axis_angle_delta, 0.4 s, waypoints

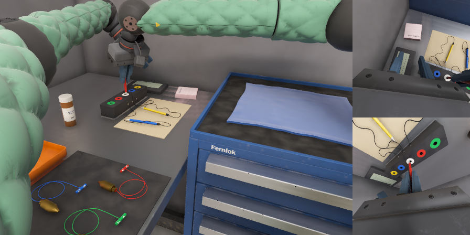R 954 106 96, 40 15 -91, -37 93 -1, 6. L 1055 15 118, -22 -62 -75, -86 49 -16, 40. Camera 201 173 347, 84 -27 -46, -30 -96 2

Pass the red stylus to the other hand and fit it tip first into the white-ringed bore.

right position: -0.1 0.0 -1.1; gripper: 0.0
left position: 0.0 0.0 0.0
